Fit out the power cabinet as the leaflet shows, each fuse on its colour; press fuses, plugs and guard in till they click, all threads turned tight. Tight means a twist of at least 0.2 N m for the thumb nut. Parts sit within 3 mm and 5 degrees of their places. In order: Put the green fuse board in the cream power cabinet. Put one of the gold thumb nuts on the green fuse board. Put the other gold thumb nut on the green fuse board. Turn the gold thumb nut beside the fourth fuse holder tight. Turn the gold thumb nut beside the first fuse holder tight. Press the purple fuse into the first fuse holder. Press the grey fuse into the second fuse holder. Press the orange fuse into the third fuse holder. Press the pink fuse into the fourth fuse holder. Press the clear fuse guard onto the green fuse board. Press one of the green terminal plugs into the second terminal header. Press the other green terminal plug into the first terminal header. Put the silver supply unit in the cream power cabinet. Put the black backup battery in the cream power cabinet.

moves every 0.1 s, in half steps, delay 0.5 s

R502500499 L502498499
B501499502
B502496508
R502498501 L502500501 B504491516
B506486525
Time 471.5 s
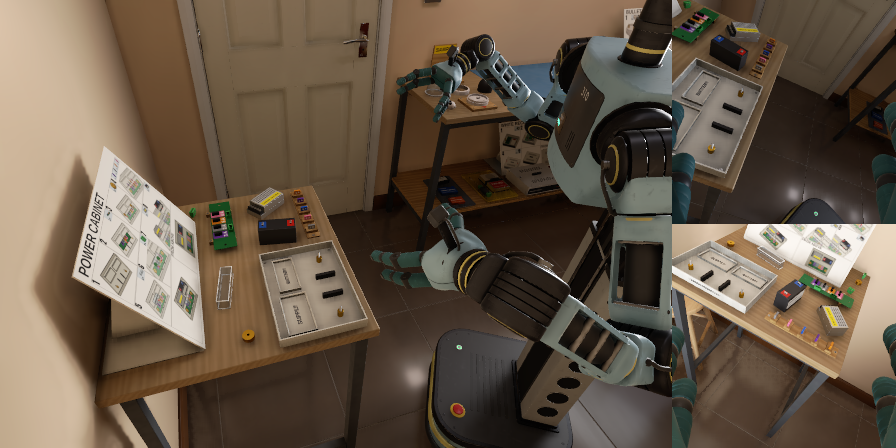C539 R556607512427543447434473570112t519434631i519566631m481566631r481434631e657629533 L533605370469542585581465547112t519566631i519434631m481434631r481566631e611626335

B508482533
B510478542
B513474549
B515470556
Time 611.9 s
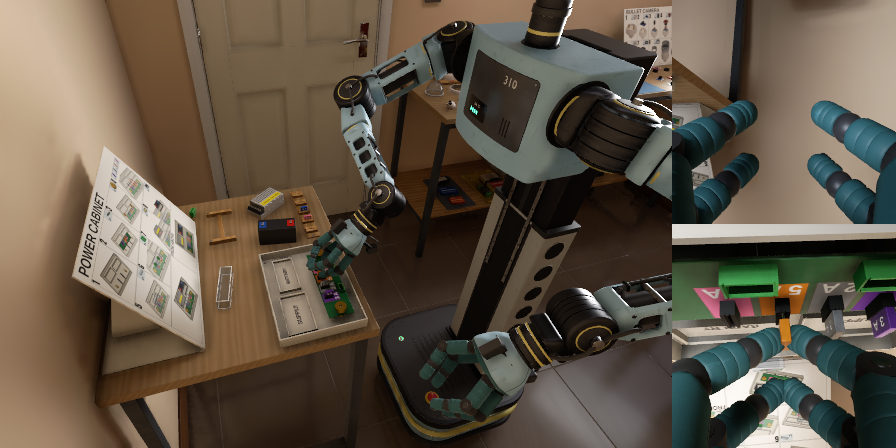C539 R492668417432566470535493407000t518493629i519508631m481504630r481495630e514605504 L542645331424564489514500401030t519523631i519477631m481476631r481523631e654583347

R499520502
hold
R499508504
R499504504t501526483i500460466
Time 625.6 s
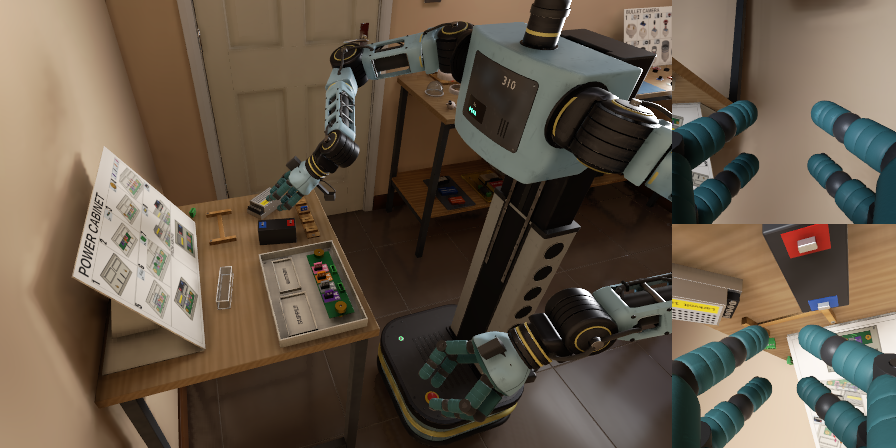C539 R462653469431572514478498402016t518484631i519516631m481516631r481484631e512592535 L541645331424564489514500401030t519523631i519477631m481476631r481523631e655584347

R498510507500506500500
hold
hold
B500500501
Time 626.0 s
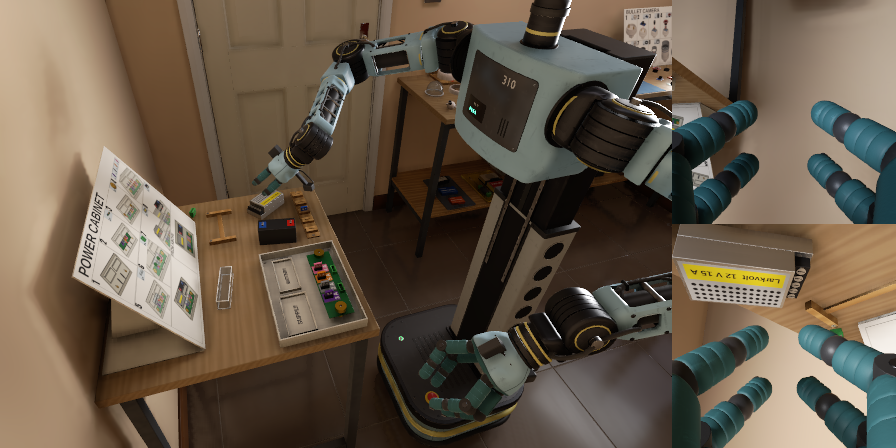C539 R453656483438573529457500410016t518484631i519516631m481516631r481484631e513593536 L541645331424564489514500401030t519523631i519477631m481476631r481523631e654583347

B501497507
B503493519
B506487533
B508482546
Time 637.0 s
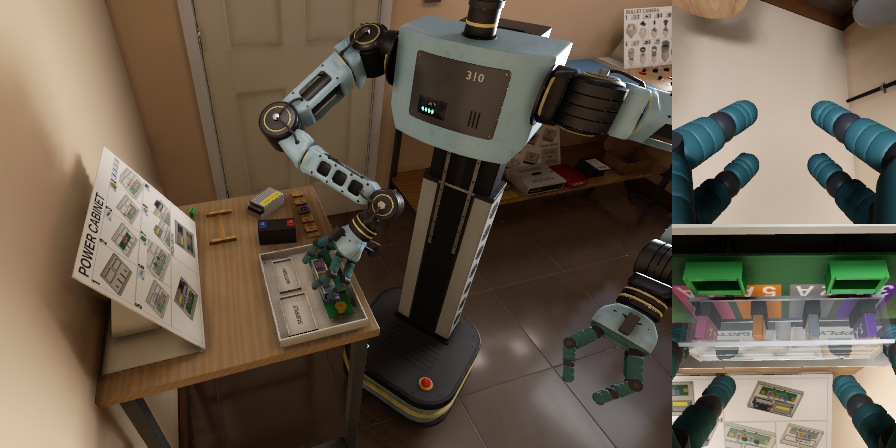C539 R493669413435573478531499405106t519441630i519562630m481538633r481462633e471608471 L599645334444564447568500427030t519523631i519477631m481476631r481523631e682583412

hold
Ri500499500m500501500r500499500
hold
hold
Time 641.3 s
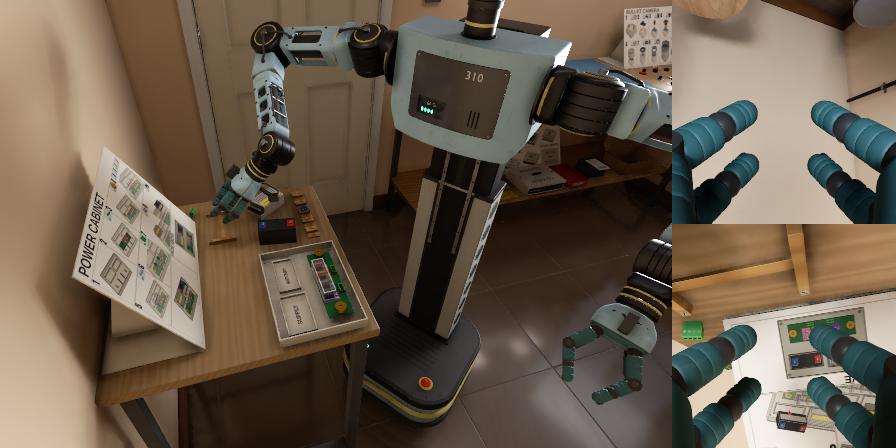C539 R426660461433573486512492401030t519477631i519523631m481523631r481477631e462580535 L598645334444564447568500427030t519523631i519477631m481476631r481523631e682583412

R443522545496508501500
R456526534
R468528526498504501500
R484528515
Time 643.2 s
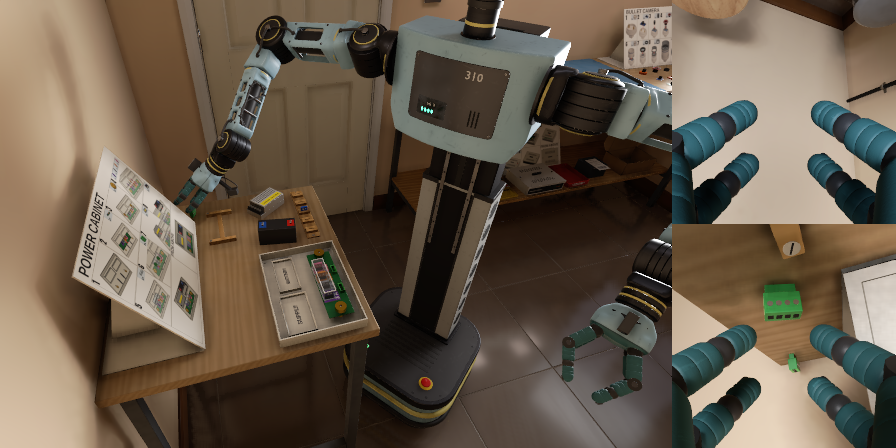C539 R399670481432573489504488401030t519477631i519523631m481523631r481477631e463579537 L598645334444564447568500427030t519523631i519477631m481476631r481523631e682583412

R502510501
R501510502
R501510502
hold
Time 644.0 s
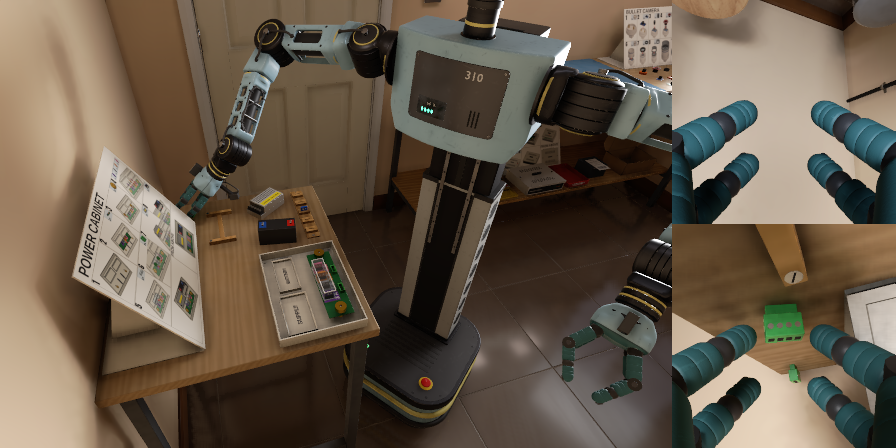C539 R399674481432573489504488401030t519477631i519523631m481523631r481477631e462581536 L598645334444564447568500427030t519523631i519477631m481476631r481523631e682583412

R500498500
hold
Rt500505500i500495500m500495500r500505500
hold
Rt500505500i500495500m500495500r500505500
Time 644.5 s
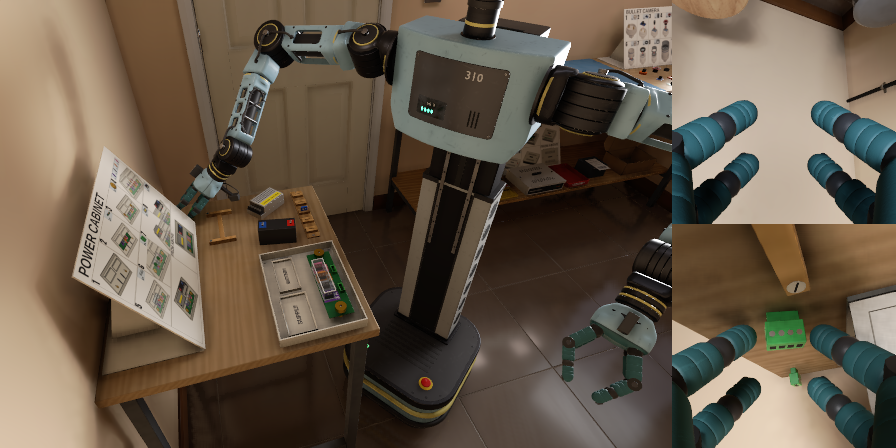C539 R399674481432573489504488401030t519477631i519523631m481523631r481477631e462581535 L598645334444564447568500427030t519523631i519477631m481476631r481523631e682583412

Rt500505500i500495500m500495500r500505500
Rt500505500i500495500m500495500r500505500
Rt500499500i500500499m500495500r500505500
Rm500495500r500505500
Rt500499499i500500499m500495500r500505500
Rm500495500r500505500
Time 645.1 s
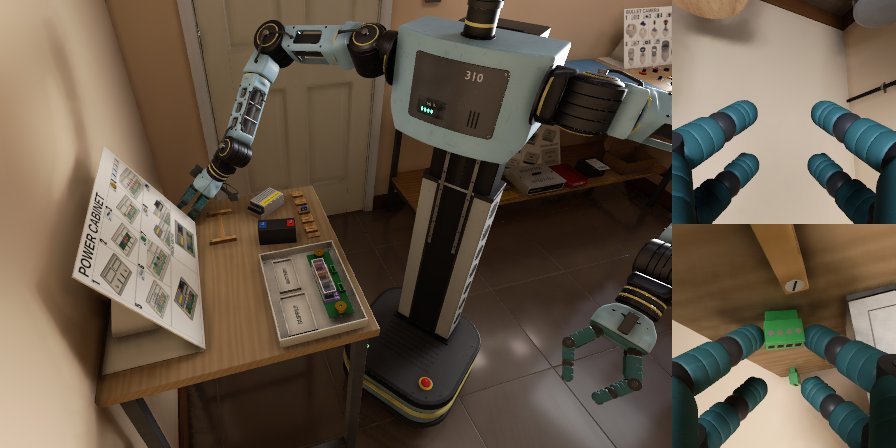C539 R399674481432573489504488401020t519482631i519518631m481517631r481483631e462581535 L598645334444564447568500427030t519523631i519477631m481476631r481523631e682583412

Rm500495500r500505500
Rm500495500r500505500
Rt500505499i500492498m500492497r500508497
Rt500517493i500475489m500477486r500524486
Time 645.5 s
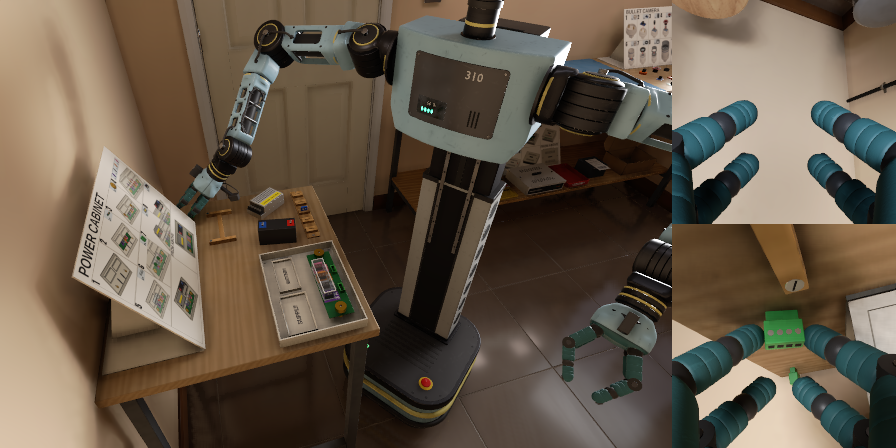C539 R399674481432573489504488401021t519481631i519519631m481512631r481488631e462581535 L598645334444564447568500427030t519523631i519477631m481476631r481523631e682583412

Rt500527486i500462476m500465472r500536472
R506486498t500529483i500459471m500462467r500538467
R514466490498496501500t500528484m500463468
R537448470498490501500t500527485
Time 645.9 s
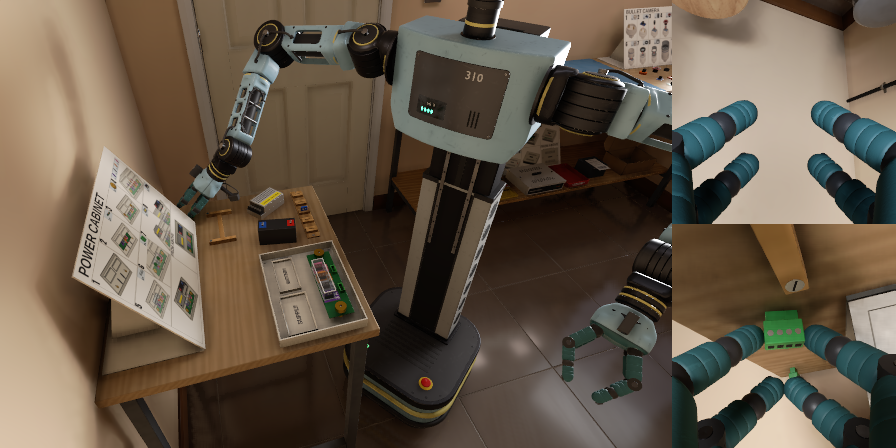C539 R399674481432573489504488401020t519482631i519518631m481507631r481493631e462581535 L598645334444564447568500427030t519523631i519477631m481476631r481523631e682583412

R571442445498484501500
R600446422498482501500
R618454408498482499500
R625462403498484499500
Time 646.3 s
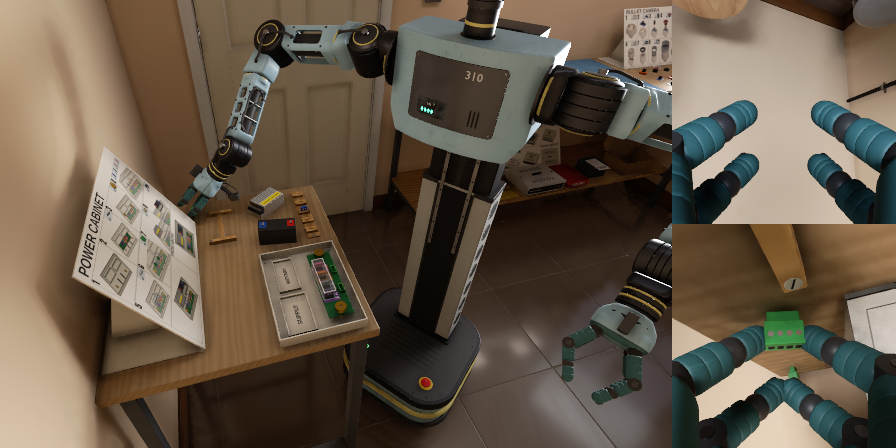C539 R400673480432573488504488401015t519485629i519516630m481505630r481495630e463580536 L598645334444564447568500427030t519523631i519477631m481476631r481523631e682583412

R630468404498486499500
R632472405498486501500
R633474407498486501500
R635476407498486501500e470542423
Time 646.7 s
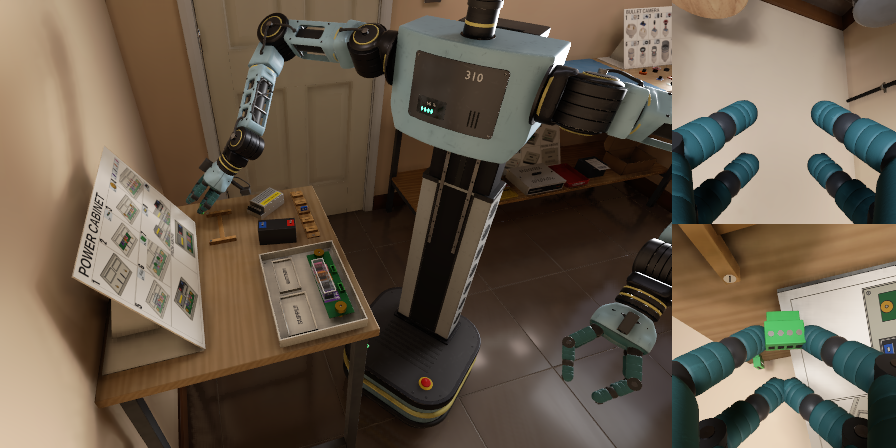C539 R414663468434572481513487402015t519485629i519516630m481505630r481495630e464578539 L598645334444564447568500427030t519523631i519477631m481476631r481523631e682583412

R635476409496488499500e472546408
R636478411498488501500e474550393
R637482414498488499500e485556381
R640486418498486501500e495560372
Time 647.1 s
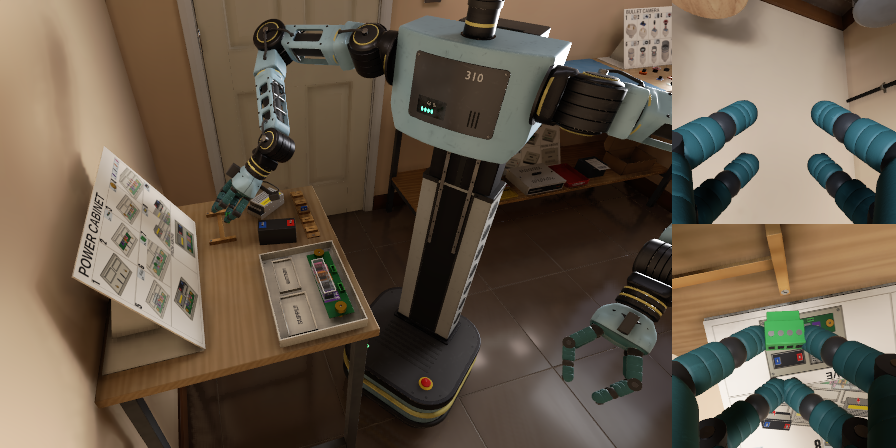C539 R437658452436572475522486403015t519485629i519516630m481505630r481495630e461582532 L598645334444564447568500427030t519523631i519477631m481476631r481523631e682583412

R643490421498484499500e509562365
R644500431498482499500e523564370
R642512444498482499500e537564380
R626532466498482499500e543560408
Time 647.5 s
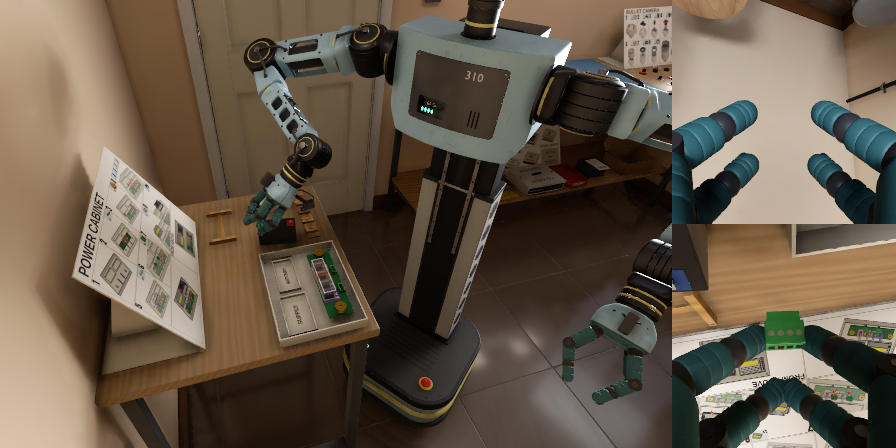C539 R460654436438572469529485405015t519485629i519516630m481505630r481495630e456591515 L598645334444564447569500427030t519523631i519477631m481476631r481523631e682583412

R596552492498486499500e539552444
R561560509498490499500
R532556515
R514540512
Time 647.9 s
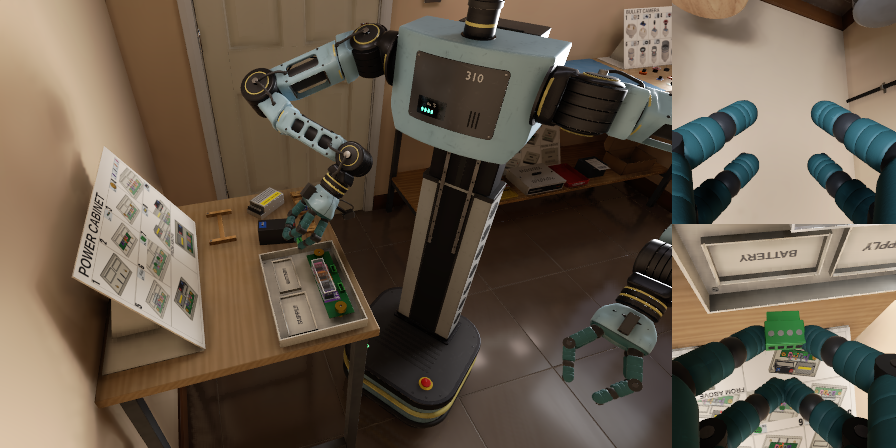C539 R485654423441572463538483409015t519485629i519516630m481505630r481495630e460602492 L598645334444564447568500427030t519523631i519477631m481476631r481523631e682584413

hold
hold
hold
hold
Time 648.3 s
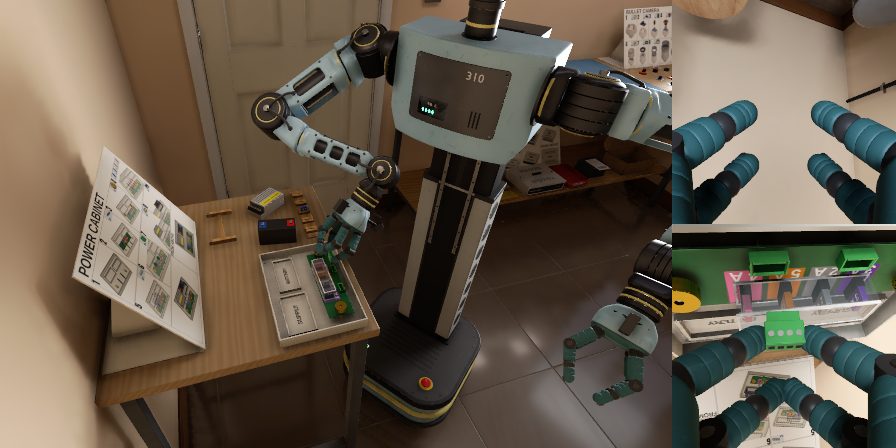C539 R498663422444571458544482412015t519485629i519516630m481505630r481495630e465610485 L599645334444564447568500427030t519523631i519477631m481476631r481523631e682584413

hold
R498500501505502503500
R498502501510506505500
R498504499514510506500t499526486i500459470
R498504499514510506500
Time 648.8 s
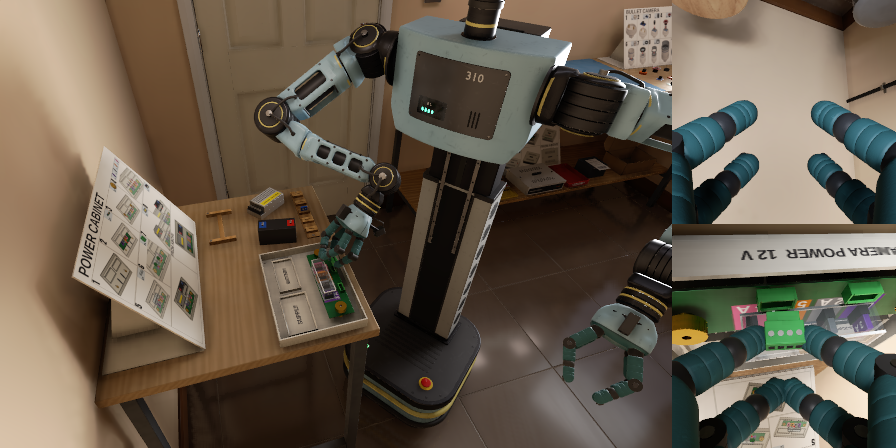C539 R499666423444571458544482412015t519485629i519516630m481505630r481495630e466611485 L599645334444564447568500427030t519523631i519477631m481476631r481523631e682583412

R500504500
R501504502505504503500
R501506502
R499508502
R499510502
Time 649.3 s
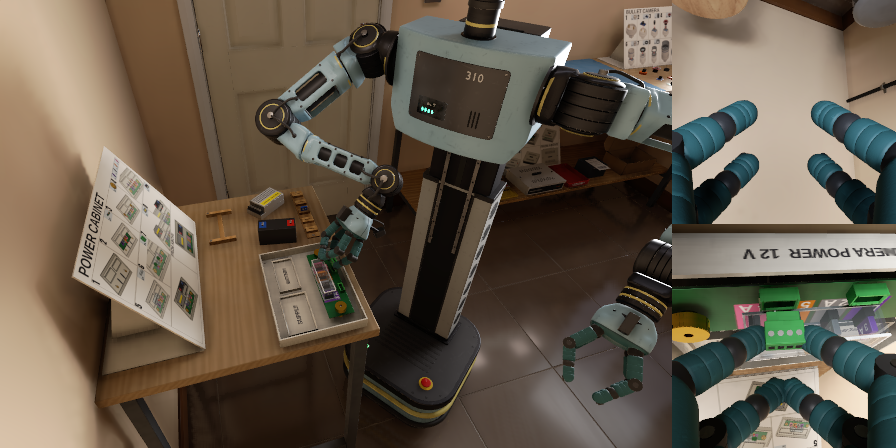C539 R499666423441572464541488410015t518485629i519516630m481505630r481495630e468612482 L599645334444564447568500427030t519523631i519477631m481476631r481523631e682584412

R499510502
R499512502
R499512502
hold
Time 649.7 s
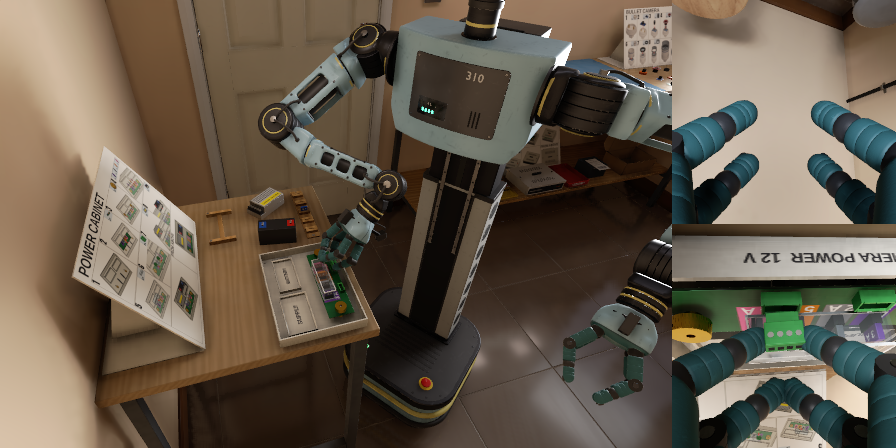C539 R499667422439572468539492408015t518485629i519516630m481505630r481495630e469613481 L599645334444564447568500427030t519523631i519477631m481476631r481523631e682584413

R499510502
hold
hold
R497510503
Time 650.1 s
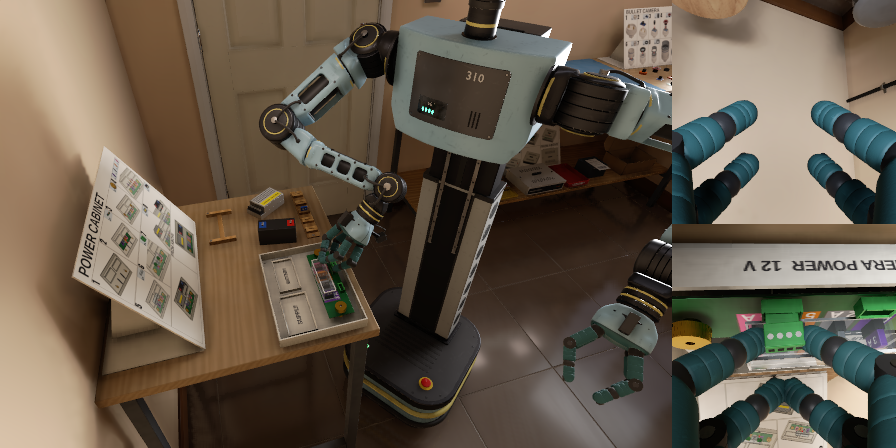C539 R499668422439572468539492408015t518485629i519516630m481505630r481495630e470613481 L599645334444564447568500427030t519523631i519477631m481476631r481523631e682583412

R496514501
R496516501
R496518501
R497520503
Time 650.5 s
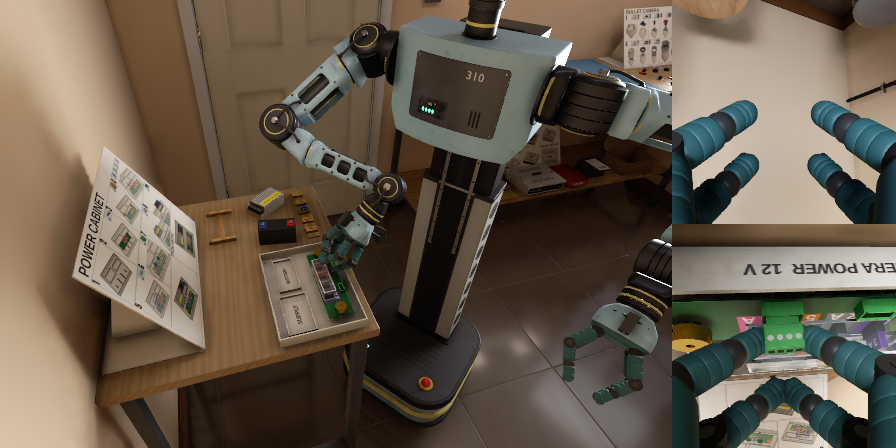C539 R499669423439572468539492408015t517485629i519516630m481505630r481495630e470614481 L599645334444564447568500427030t519523631i519477631m481476631r481523631e682583412

R496520501t501527485i500460472
R497514503
R496508501
R498504501
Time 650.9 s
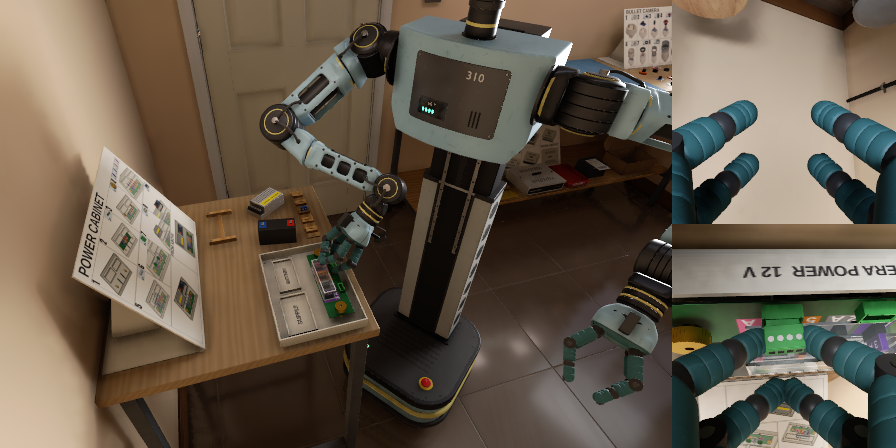C539 R499669422439572468539492408015t517485629i519516630m481505630r481495630e470614481 L599645334444564447568500427030t519523631i519477631m481476631r481523631e682584412

R498498501
R499496502
hold
hold
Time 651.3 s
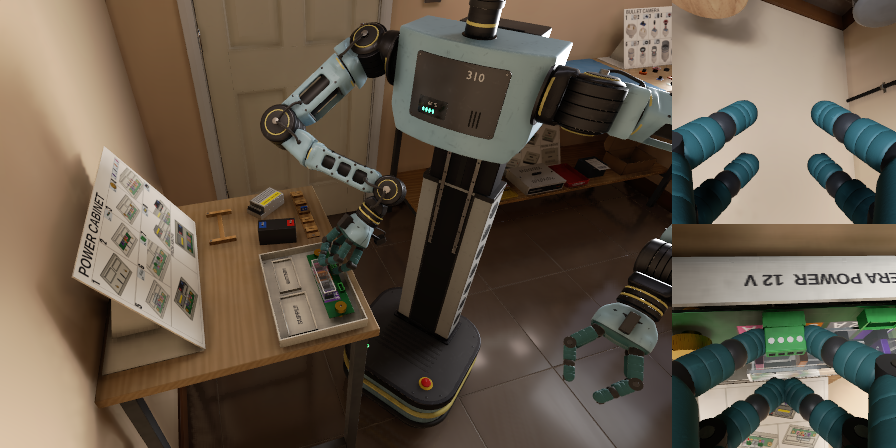C539 R499670423439572468539492408015t517485629i519516630m481505630r481495630e470614481 L599645335444564447568500427030t519523631i519477631m481476631r481523631e682584412

hold
Rt500517492i500472486m500475483r500525483
Rt500503499i500495498m500495498r500505498
Rt500498500i500502500m500502500r500498500
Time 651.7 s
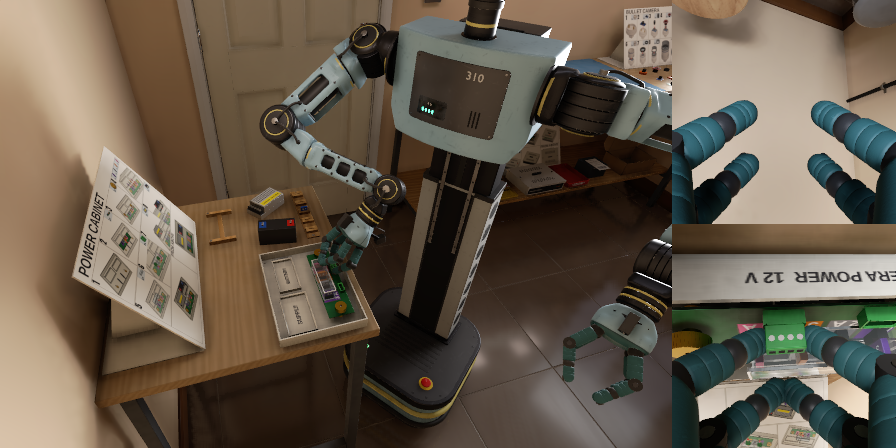C539 R499670423439573468539492408015t518485629i519516630m481505630r481495630e470614481 L598645334444564447568500427030t519523631i519477631m481476631r481523631e682584412

Rt500496500i500503500m500504500r500497500
Rt500492501i500507500m500511500r500489500
Rt500489501i500509500m500515500r500484500
Rt500494501i500505500m500513500
Rt501500501i500500501m500509500
Ri500498500r500496500
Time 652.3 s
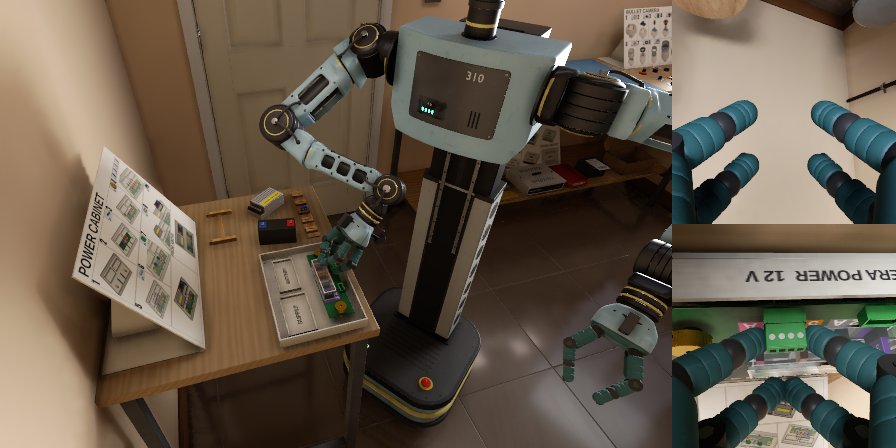C539 R499670423439572468539492408020t518483629i519519631m481507630r481493631e470614481 L599645334444564447568500427030t519523631i519477631m481476631r481523631e682584412

R501498502
Rm500501501
R499496502
R499496502
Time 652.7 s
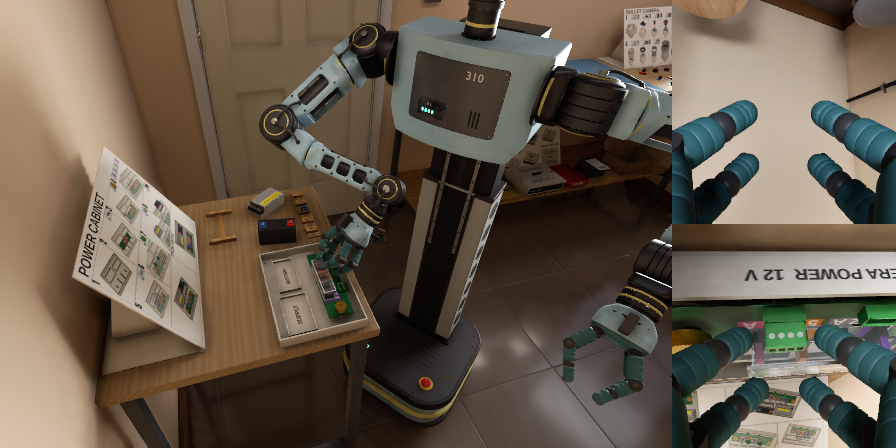C539 R498670423439572468539492408036t518474630i519526631m481521630r481479631e470614481 L598645334444564447568500427030t519523631i519477631m481476631r481523631e682584412

R499492502
R497482503
R487464504e484478503
R462452514501500502500
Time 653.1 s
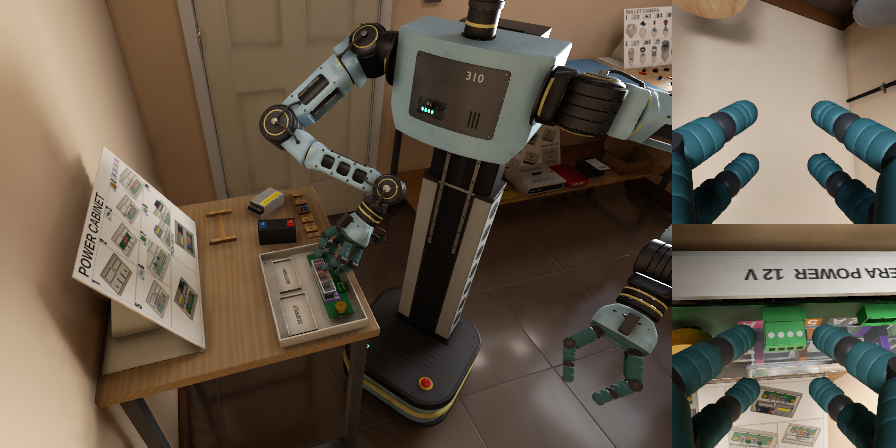C539 R499669423439572468539492408032t519476631i519524631m481524631r481476631e470614481 L599645334444564447568500427030t519523631i519477631m481476631r481523631e682584412

R423454534501502504500
R388466557501504504500
R368478574501504504500
R364486581501504504500
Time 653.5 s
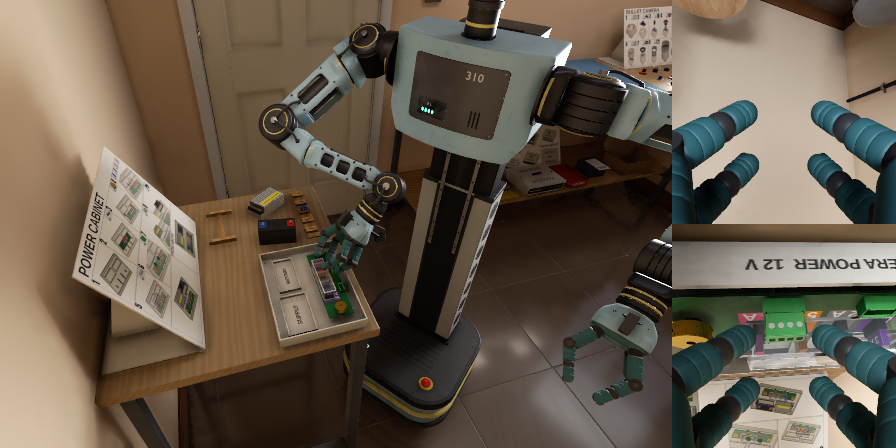C539 R498667423439572468539492408032t519476631i519524631m481524631r481476631e469613482 L599645334444564447568500427030t519523631i519477631m481476631r481523631e682583412

R364492583501504504500
R364494583501504504500
R365496585
R365498585501502504500
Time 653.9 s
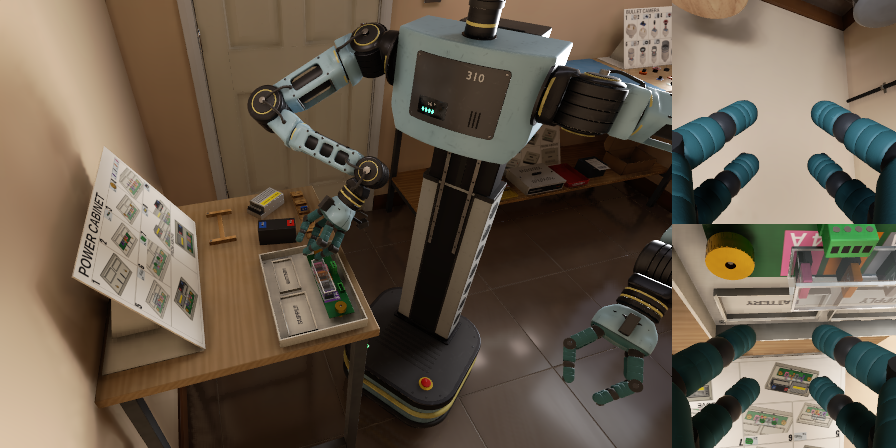C539 R482660430437572469538493408032t519476631i519524631m481524631r481476631e460603496 L598645334444564447568500427030t519523631i519477631m481476631r481523631e682583412

R364498587
R363500586501504504500
R363500586
R365502585
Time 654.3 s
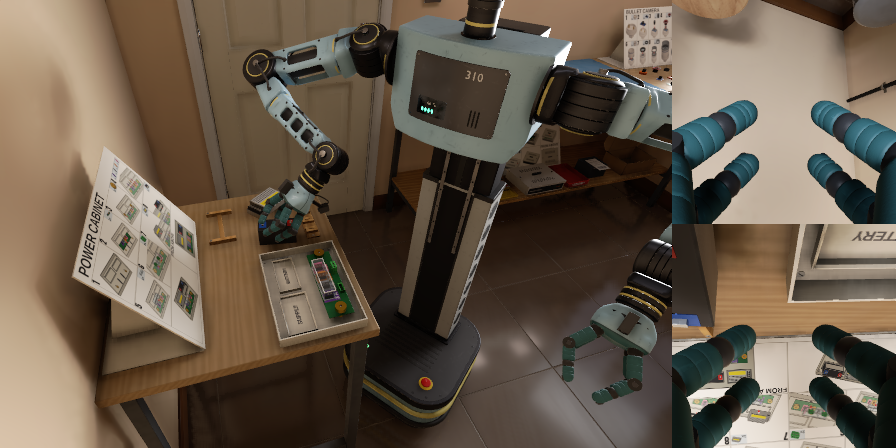C539 R458659444436571471536495407032t519476631i519524631m481524631r481476631e458590520 L598645334444564447568500427030t519523631i519477631m481476631r481523631e682583412

R365502585501502502500
R364502583
R363502579501502504500
R361504578501504504500
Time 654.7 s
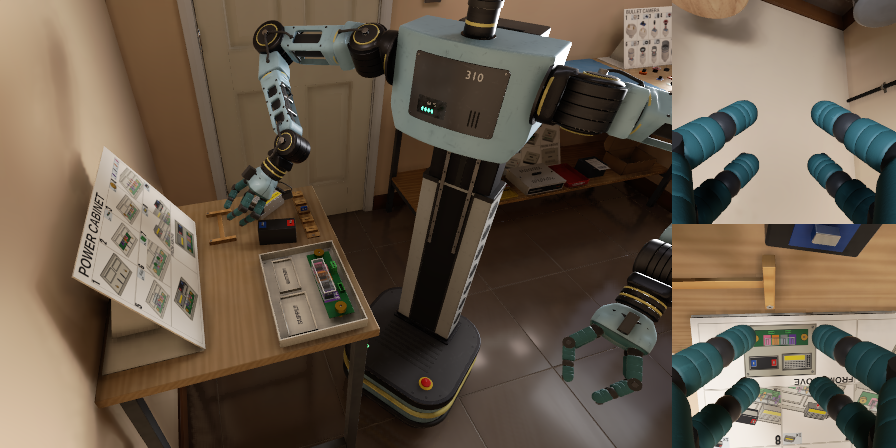C539 R434659458434570472535496406032t519476631i519524631m481524631r481476631e463579537 L598645334444564447568500427030t519523631i519477631m481476631r481523631e682583412

R359506574
R358510570501504504500
R355512561
R356516542503504503500
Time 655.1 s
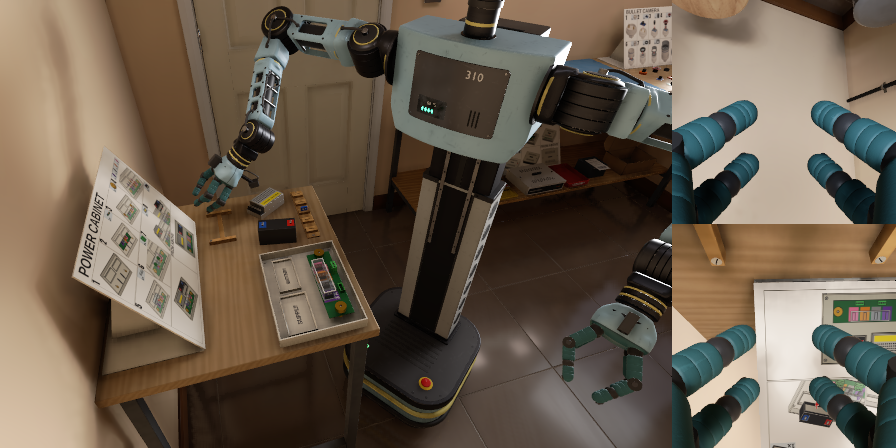C539 R410660472433570473534496406032t519476631i519524631m481524631r481476631e467574543 L598645334444564447568500427030t519523631i519477631m481476631r481523631e682583412

R361522511503506503500e455552415
R382526475504506505500e453556393
R415522440
R453522429
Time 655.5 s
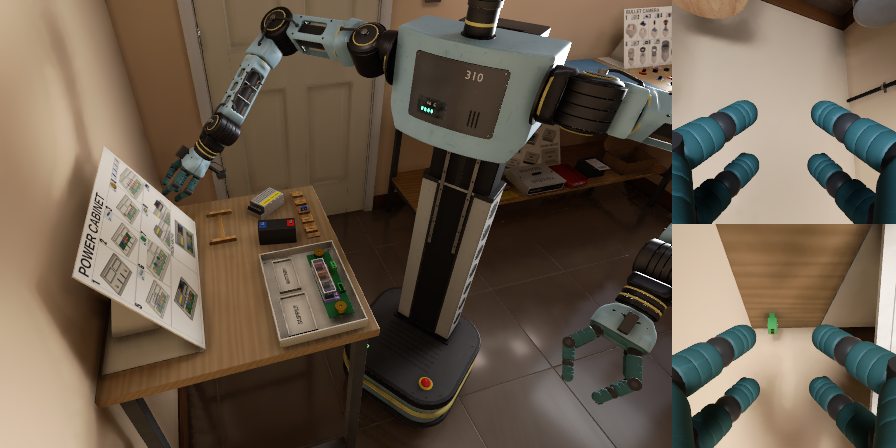C539 R385661484432568475533498405032t519476631i519524631m481524631r481476631e465576541 L598645334444564447568500427030t519523631i519477631m481476631r481523631e682583412

R482524441
R497522463
R503516482
hold
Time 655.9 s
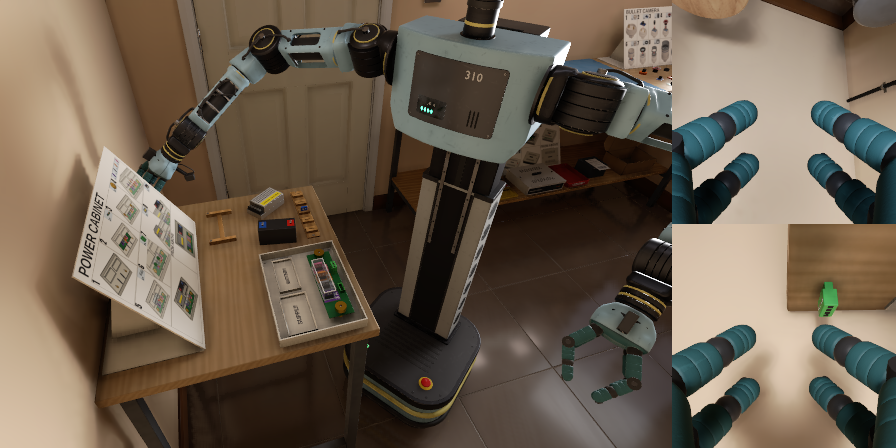C539 R363666483430567477530499405032t519476631i519524631m481524631r481476631e458585525 L598645335444564447568499427030t519523631i519477631m481476631r481523631e682583412

R501502498
hold
hold
hold
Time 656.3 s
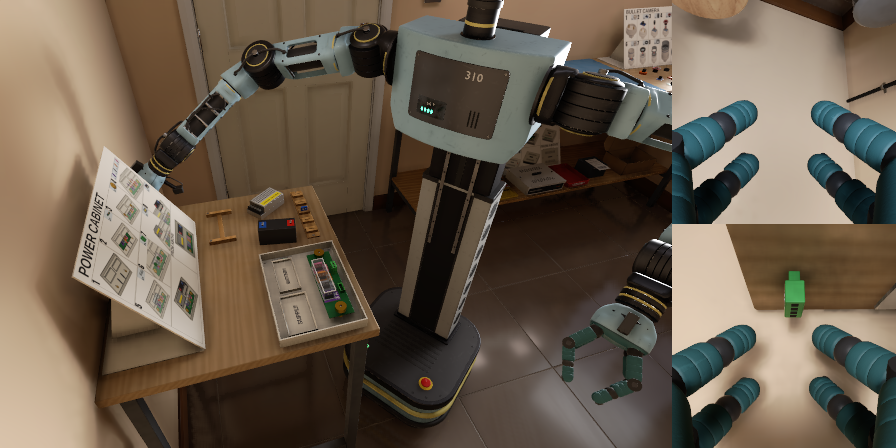C539 R361669475429567478530500405032t519476631i519524631m481524631r481476631e456589517 L598645334444564447568500427030t519523631i519477631m481476631r481523631e682583413

hold
hold
R502498499
hold
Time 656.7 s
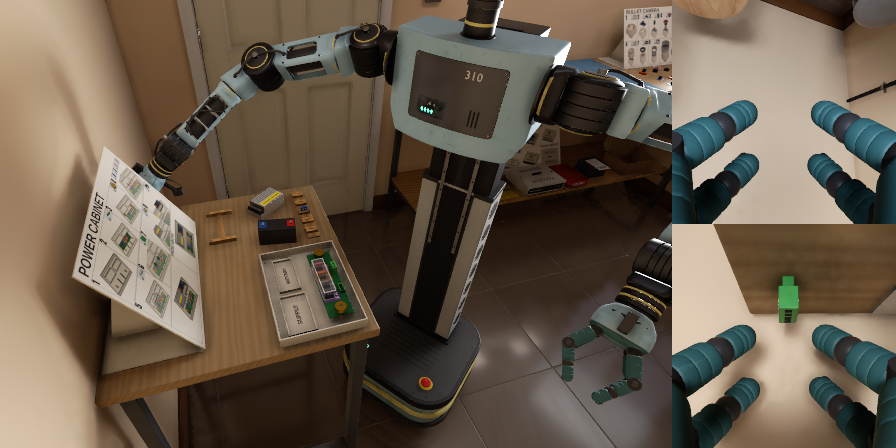C539 R361670475429567478530500405032t519476631i519524631m481524631r481476631e456590516 L598645334444564447568500427030t519523631i519477631m481476631r481523631e682583412

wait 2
R504500501498502501500m500498499
R504504501498504501500t500508498i500488497m500486496r500512497
R504510501t500504500i500496500m500496500r500504500
R502516499t500508497i500487496m500487496r500513496
R502520499t500518493i500474488m500474488r500526488
R502520501t500498501i500503501m500504501r500497501
R502514501t500492504i500511505r500489505
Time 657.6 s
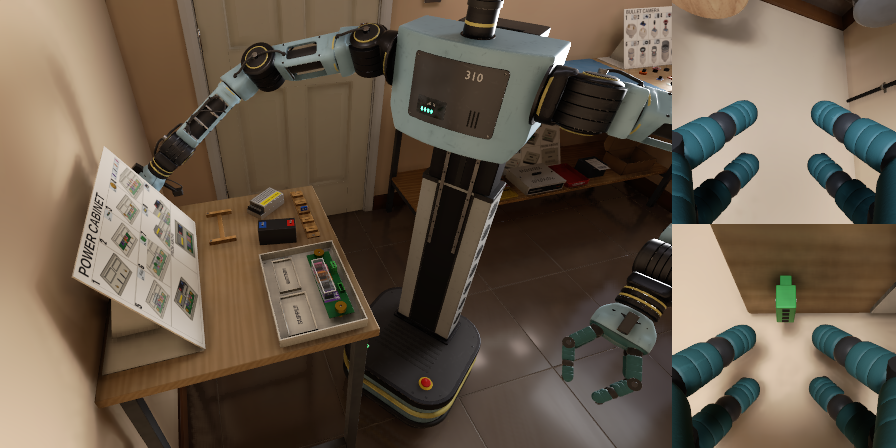C539 R361670475429567478529500404031t519477631i519524631m481523631r481477631e456590516 L598645334444564447568500427030t519523631i519477631m481476631r481523631e682583412

R502512501t500490505i500514506
Rt500496501
Rt500499500i500502500
Rt500501499r500499500
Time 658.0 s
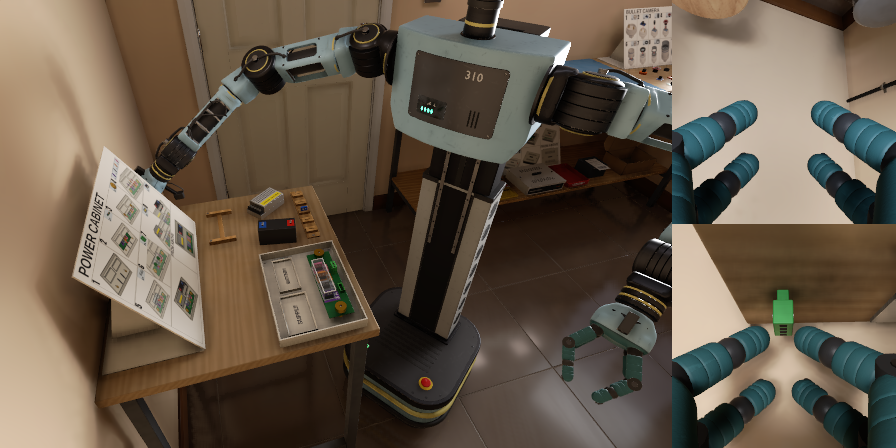C539 R361673475429567479528499404002t519489627i519507626m481505626r481494626e457592514 L598645334444564447568500427030t519523631i519477631m481476631r481523631e682583412

hold
hold
Rt500505500i500495500m500496501r500506500
Rr500505500
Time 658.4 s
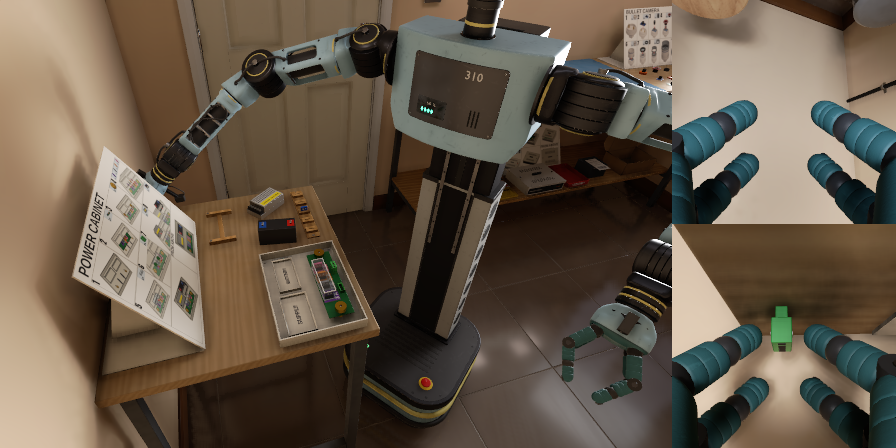C539 R361675475429567479528500404025t519479632i519521632m481519630r481481631e457593513 L598645334444564447568500427030t519523631i519477631m481476631r481523631e682583412

Rt500504500i500495500m500496500r500505500
Rt500505500i500495500m500495500r500506500
Rt500505500i500495500m500494500
Rt500505500i500495500r500505500
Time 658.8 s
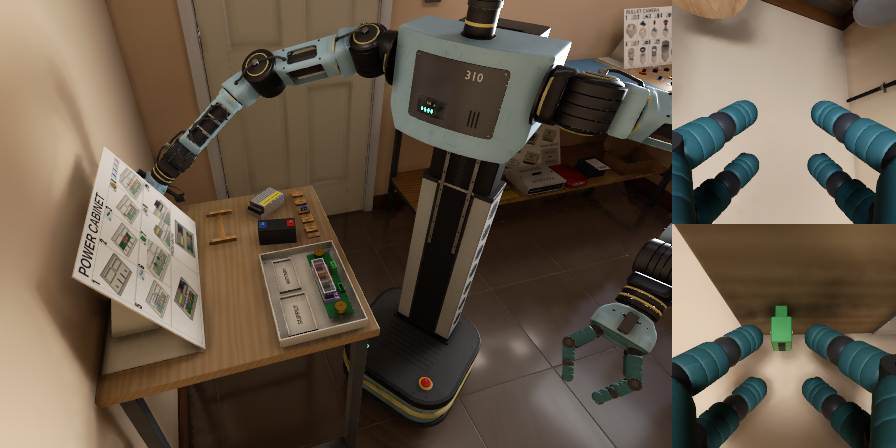C539 R361674475429567479528500404023t519481631i519520631m481519631r481481631e457593513 L598645334444564447568500427030t519523631i519477631m481476631r481523631e682583412

Rt500499500i500499500m500495500r500506500
Rt500499500m500494500r500506500
Rm500494500
Rt500504499i500495498m500496498r500504498
